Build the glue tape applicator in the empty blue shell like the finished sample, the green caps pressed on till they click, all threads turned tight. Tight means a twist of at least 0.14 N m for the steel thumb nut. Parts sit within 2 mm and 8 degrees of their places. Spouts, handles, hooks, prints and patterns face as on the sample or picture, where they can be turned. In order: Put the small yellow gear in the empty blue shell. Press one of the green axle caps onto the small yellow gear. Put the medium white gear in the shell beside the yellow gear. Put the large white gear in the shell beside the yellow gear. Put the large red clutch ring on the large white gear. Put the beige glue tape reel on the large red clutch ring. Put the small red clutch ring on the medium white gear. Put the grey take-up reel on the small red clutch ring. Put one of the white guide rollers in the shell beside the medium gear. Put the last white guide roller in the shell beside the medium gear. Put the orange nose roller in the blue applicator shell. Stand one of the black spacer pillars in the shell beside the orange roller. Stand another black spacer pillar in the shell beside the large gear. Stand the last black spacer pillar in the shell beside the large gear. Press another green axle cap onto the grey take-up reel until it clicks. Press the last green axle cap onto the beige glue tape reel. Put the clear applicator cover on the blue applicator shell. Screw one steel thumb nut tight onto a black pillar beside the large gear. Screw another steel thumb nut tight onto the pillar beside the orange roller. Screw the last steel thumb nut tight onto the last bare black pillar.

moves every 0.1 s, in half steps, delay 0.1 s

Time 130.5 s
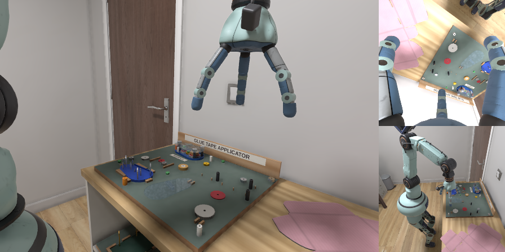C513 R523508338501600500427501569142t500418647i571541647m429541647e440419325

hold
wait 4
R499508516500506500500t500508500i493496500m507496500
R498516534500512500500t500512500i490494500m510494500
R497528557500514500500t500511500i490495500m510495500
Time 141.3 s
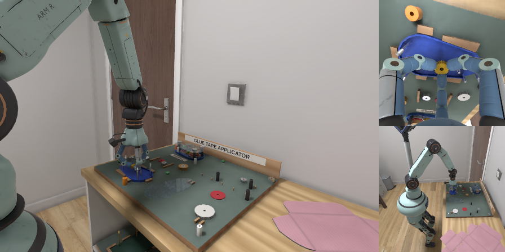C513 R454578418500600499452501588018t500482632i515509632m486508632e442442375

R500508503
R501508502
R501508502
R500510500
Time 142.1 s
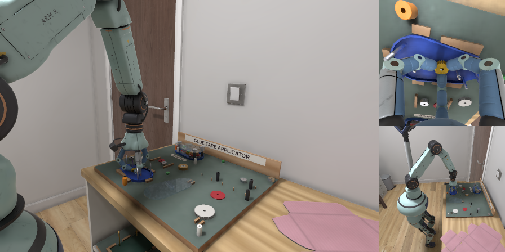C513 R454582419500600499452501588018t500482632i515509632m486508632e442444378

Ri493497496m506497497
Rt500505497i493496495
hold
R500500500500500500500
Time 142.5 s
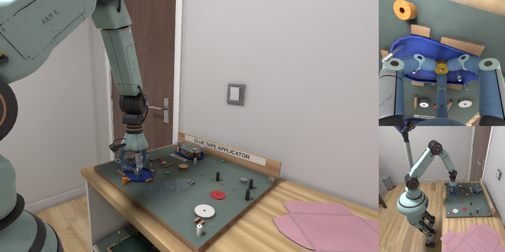C513 R454583419500600499452501588018t500482632i515509632m487508632e442444378

hold
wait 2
Rt500504498i494497497m505497497
Rt500502499i497499499m502499499
R500502500t500499500i501500500m499500500
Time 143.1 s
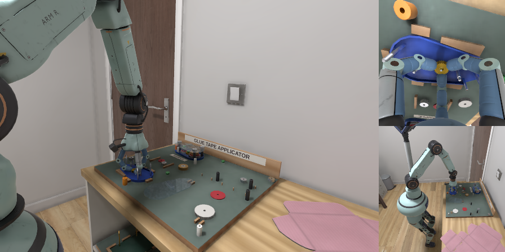C513 R454583419501600499452501588018t500482632i515509632m486508632e442444378

Rt500497500i502501500m498502500
Rm498502500
Ri501501499
Rt500498500m498501501
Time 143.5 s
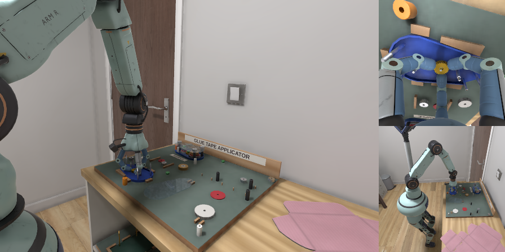C513 R454583419501600499452501588021t500480632i517510632m485508632e442445378

Rm498502501
Rt500498500
Rt500498500m497502501
R500498497t500497500
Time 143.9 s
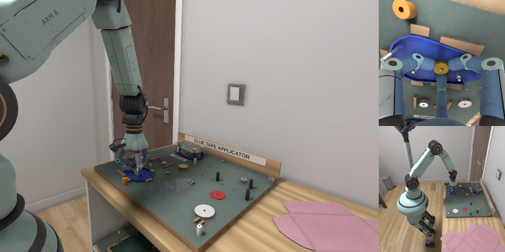C513 R454583419501600499452501588022t500480632i517510632m485508631e442445378

R500488497
R502472499m497502502
R507450500501506502500m499501501
R514436499501512502500t500501500
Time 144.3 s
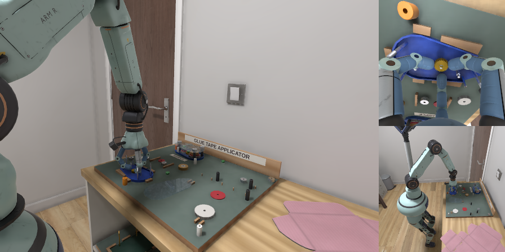C513 R454578419500600499452501588026t500477632i517510632m482510633e441441374

R542450499500518500500t500502501i501500501
R575476497500524500500
R592494496500526500500m499500500
R595502497500526500500
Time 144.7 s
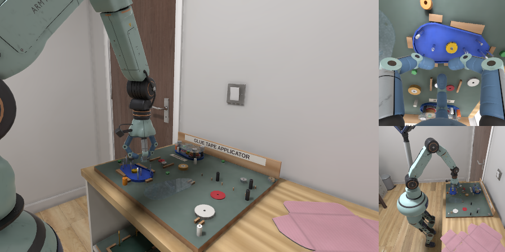C513 R463570418500600500464500593026t500478633i518510632m482510633e444438369

R585516497499526498500
R568532497499526498500
R542538499500526500500
R518536501502526499500
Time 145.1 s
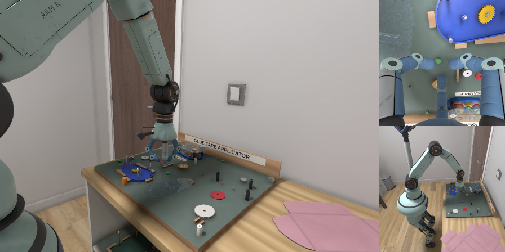C513 R482574417499600499485501599026t500479633i518510633m481510633e455445371

R503522500500516497500
R499508498499506498500
hold
hold
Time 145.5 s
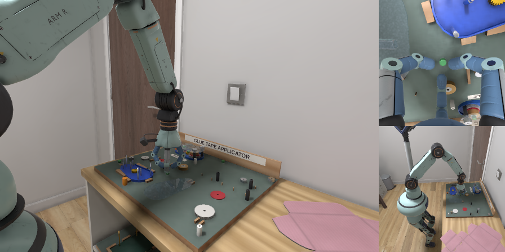C513 R484578417500600499495501600026t500479633i518510633m481510633e456446373

R500512503502504499500t500502500i498499500m502499500
R498524507503506500500t500502499i497499499m503498499
R498524504501504502500t500500499i499500500m501500500
R500518500500502500500t500503499i497498498m504498498
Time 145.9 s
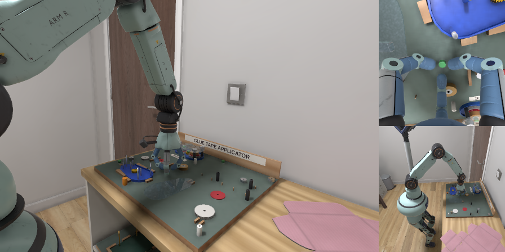C513 R483581418500600500498500600023t500480632i516509632m483509632e457449374

R500510500t500499500i500500501m501500500
Rt500501500i497498499m503498499
Rt500500501i501501501m499501501
hold
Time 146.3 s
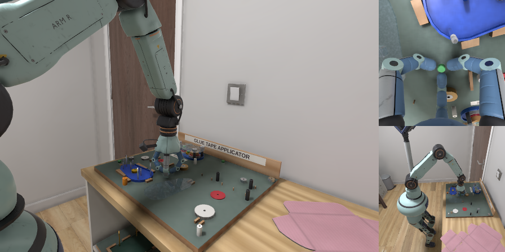C513 R483583418500600500499500600020t500481632i515509632m485509632e457449375

Rt500504501i496498501m503498501
Rt500505500i496498500
Rt500505500i496497500m504497500
Rt500505500i495497500m505497500
Rt500504500m505497500
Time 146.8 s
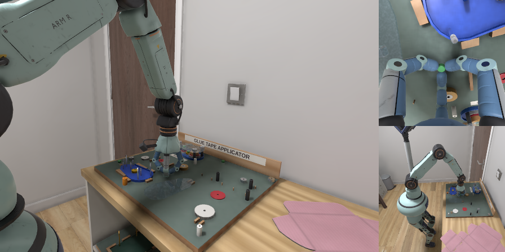C513 R483583418500600500499500600012t500486633i512507633m488507633e457449375

Rt500500499i499499499m501499499
Rt500502497i497498496m504498496
Rt500504496i494497494m506496494
Ri493496495m507496495
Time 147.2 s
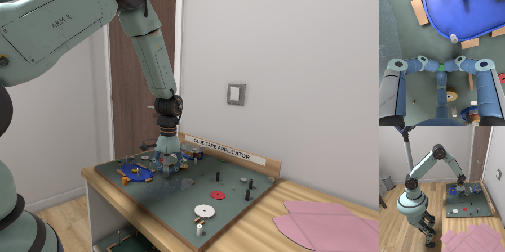C513 R483583418500600500499500600008t500487632i510506632m490506632e457449375

Rt500503498i496498497m504498497
hold
Ri495497497m505497496
Rt500504498m506496496
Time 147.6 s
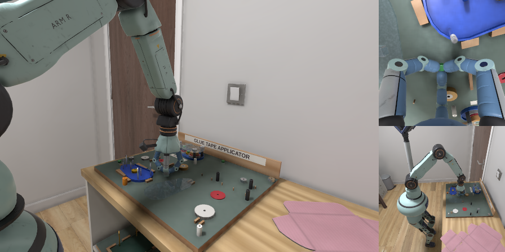C513 R483583418500600500499500600008t500487632i510506632m490506632e457449375

R500500500
R500490500i494496496
R500476500
R498454501500496500500
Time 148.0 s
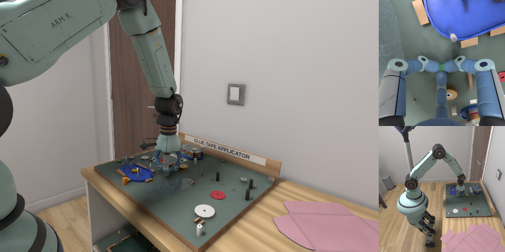C513 R483580418500600500499500600008t500487632i510506632m490505632e457448374

R490438500500490500500
R458444501500486500500
R426460500498486501500
R407480502498486501500
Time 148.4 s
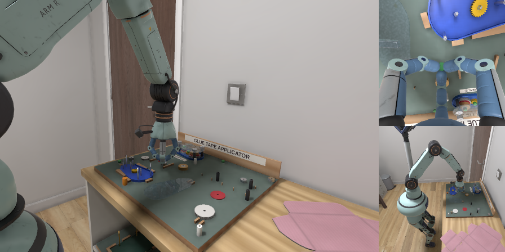C513 R475569418500600500490500599008t500487632i510506632m490505632e449440369

R401496501500484500500
R411512501500484500500
R428522501498484501500
R458532501500488503500
